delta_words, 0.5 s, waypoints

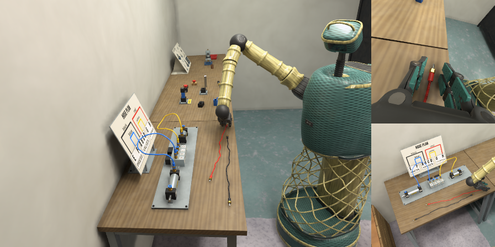R 211 882 1653, 19 70 69, 96 1 -27, 38. Base. Camera 1793, -4 46 89, 100 8 0

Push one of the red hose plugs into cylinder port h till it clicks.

R down 1 tipaway 0 close 36 B500500500
